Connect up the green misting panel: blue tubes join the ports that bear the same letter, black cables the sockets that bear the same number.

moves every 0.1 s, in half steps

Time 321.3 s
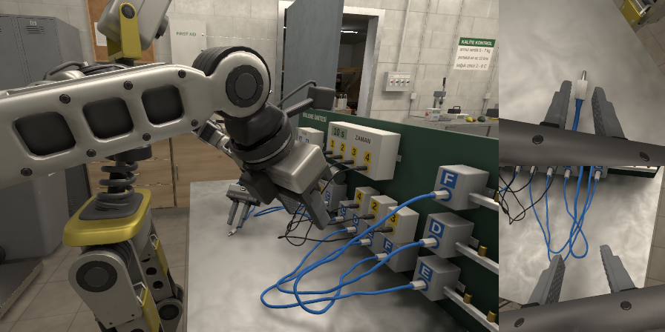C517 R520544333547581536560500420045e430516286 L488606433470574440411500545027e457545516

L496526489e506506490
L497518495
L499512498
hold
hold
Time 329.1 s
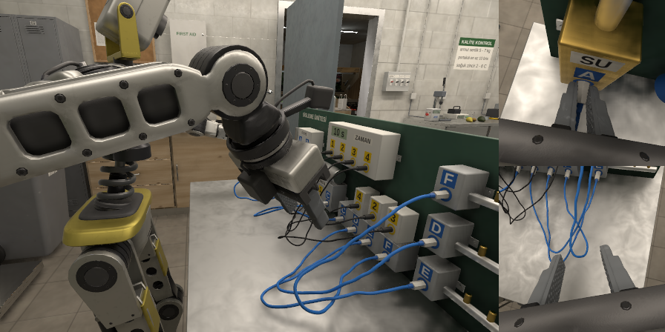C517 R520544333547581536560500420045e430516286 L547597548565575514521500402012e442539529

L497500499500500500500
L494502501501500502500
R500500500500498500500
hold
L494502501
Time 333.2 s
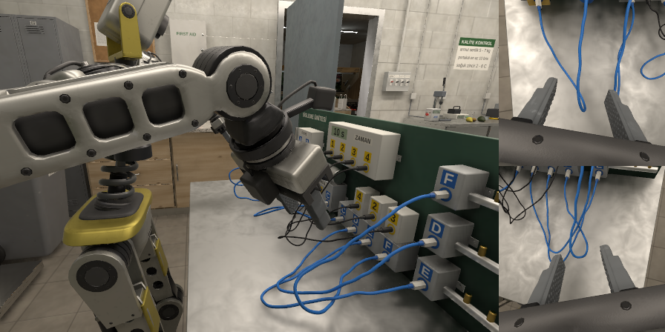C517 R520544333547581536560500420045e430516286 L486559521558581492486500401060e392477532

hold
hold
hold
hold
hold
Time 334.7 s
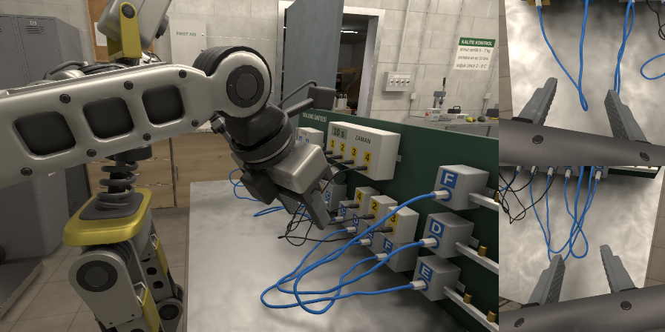C517 R520544333547581536560500420045e430516286 L486559521558581492486500401060e392477532

hold
hold
hold
hold
hold
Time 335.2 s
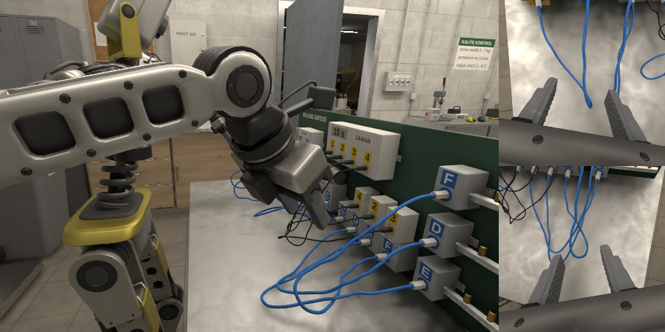C517 R520544333547581536560500420045e430516286 L486559521558581492486500401060e392477532

hold
hold
hold
hold
hold
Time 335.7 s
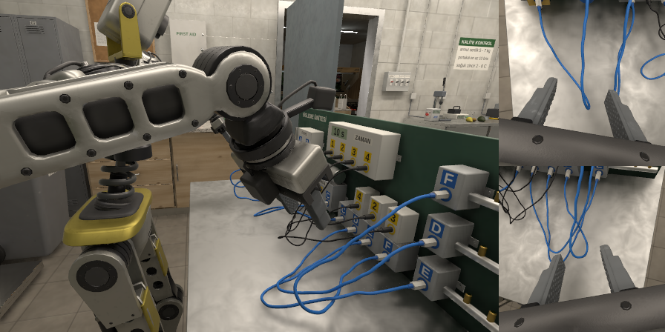C517 R520544333547581536560500420045e430516286 L486559521558581492486500401060e392477532

done
